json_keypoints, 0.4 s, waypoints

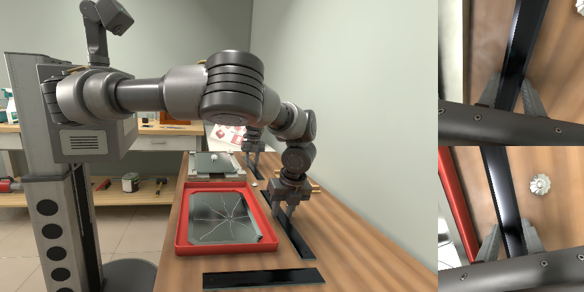R 607 -307 15, 3 26 -97, 99 -12 0, 35. L 674 124 12, 0 0 -100, 99 -11 0, 35. Base. Camera 293 -803 366, 21 94 -26, 98 -21 4
{"right": {"points": [603.4, -337.8, 130.9, 579.3, -303.9, 15.0, 634.2, -310.3, 14.9]}, "left": {"points": [673.4, 123.7, 132.2, 701.2, 120.4, 12.3, 646.2, 126.6, 12.1]}, "base": [0.0, 0.0, 0.000]}

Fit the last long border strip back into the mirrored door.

{"right": {"points": [588.1, -306.8, 195.4, 581.5, -274.8, 79.4, 601.4, -277.1, 79.4]}, "left": {"points": [674.0, 123.6, 137.0, 684.1, 122.1, 17.0, 664.3, 124.3, 17.0]}}
